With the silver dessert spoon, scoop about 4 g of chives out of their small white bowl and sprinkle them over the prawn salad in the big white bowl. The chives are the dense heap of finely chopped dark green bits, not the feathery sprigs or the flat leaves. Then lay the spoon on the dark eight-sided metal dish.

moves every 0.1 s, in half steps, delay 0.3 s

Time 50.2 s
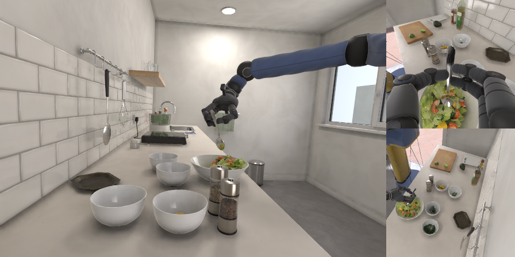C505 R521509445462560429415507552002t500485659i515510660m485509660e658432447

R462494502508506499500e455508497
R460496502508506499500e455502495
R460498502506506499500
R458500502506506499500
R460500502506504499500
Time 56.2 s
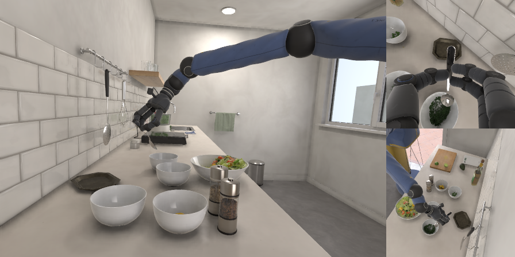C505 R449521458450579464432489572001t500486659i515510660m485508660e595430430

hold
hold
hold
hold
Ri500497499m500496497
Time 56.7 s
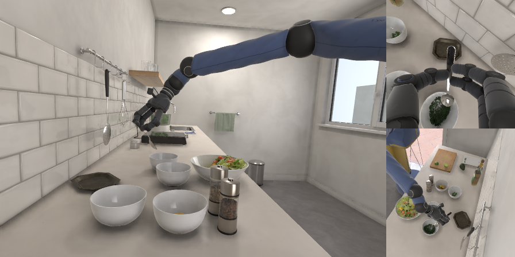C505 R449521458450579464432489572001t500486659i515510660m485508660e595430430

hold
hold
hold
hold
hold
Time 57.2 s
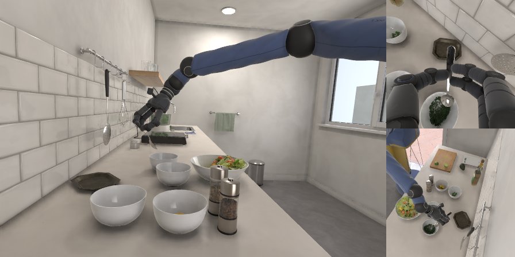C505 R449521458450579464432489572001t500485659i515510660m485508660e595430430

hold
hold
hold
hold
hold
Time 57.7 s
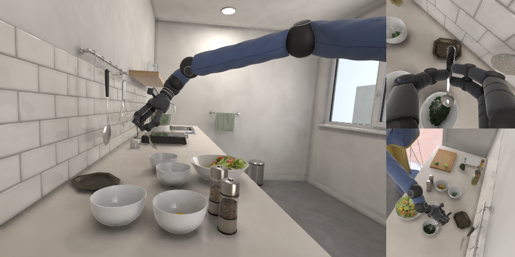C505 R449521458450579464432489572001t500485659i515510660m485508660e595430430

hold
hold
hold
hold
hold
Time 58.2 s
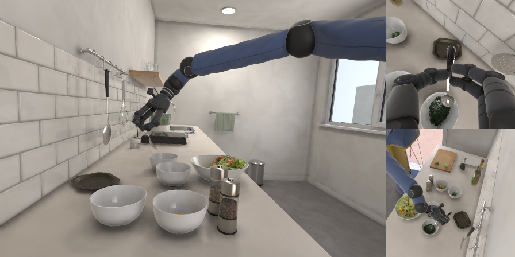C505 R449521458450579464432489572001t500485659i515510660m485508660e595430430

hold
hold
hold
hold
hold
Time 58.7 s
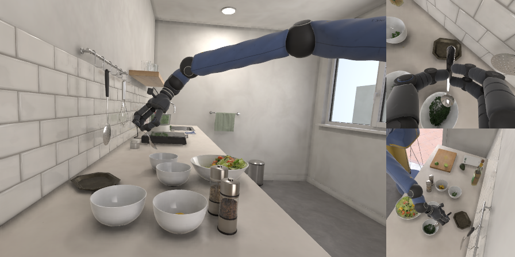C505 R449521458450579464432489572001t500485659i515510660m485508660e595430430

hold
hold
hold
hold
hold
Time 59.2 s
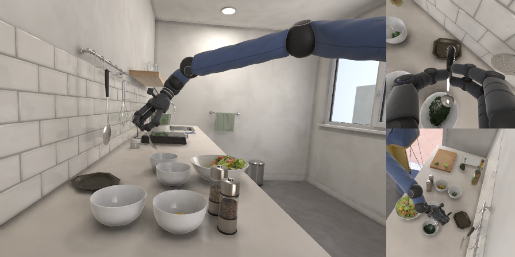C505 R449521458450579464432489572001t500485659i515510660m485508660e595430430

hold
hold
hold
hold
hold
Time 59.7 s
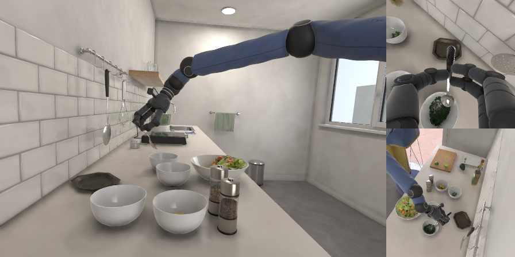C505 R449521458450579464432489572001t500485659i515510660m485508660e595430430

hold
hold
hold
hold
hold
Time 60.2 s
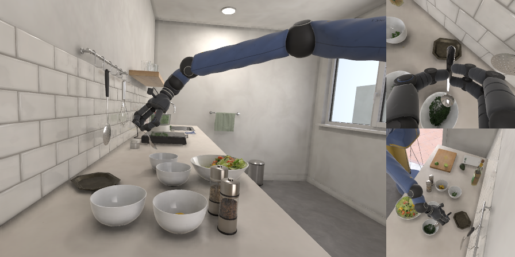C505 R449521458450579464432489572001t500485659i515510660m485508660e595430430

hold
hold
hold
hold
hold
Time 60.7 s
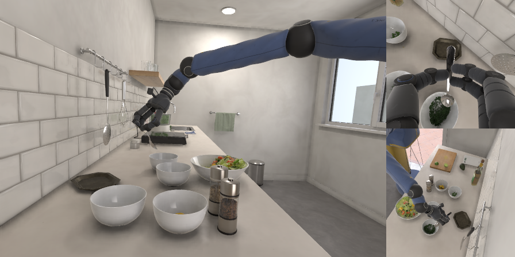C505 R449521458450579464432489572001t500485659i515510660m485508660e595430430

hold
hold
hold
hold
hold
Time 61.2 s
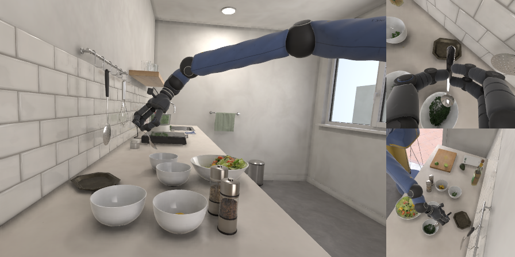C505 R449521458450579464432489572001t500485659i515510660m485508660e595430430

hold
hold
hold
hold
hold
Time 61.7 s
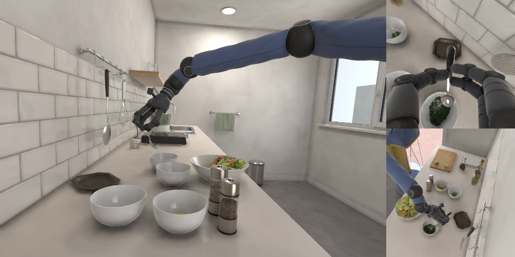C505 R449521458450579464432489572001t500485659i515510660m485508660e595430430

Rm500497498
hold
hold
hold
R506520495502498502500
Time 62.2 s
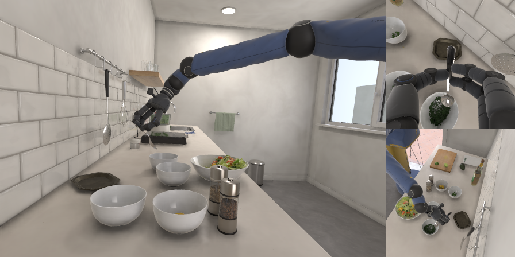C505 R449521458450579464432489572001t500485659i515510660m485508660e595430430

R506546495504496502500
R506556497504498502500
R504550500
R510540501
R512528501
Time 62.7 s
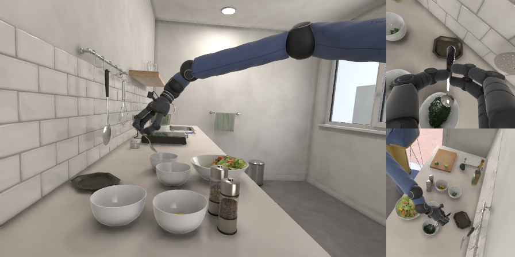C505 R449526458450579465430487571001t500485659i515510660m485508660e595432430

R517522504497500506500
R517522506495500509500
R515524506500502500500
R506518501507500491500
R502514498511500487500
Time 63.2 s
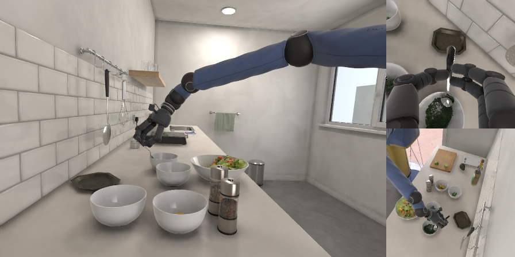C505 R451537459448578465431486571001t500485659i515510660m485508660e596439433

R506512495510500485500
R516510496511496489500
R520506496513492493500e474486481
R520506500511494493500e474486481
R514502500507498491500e468496479
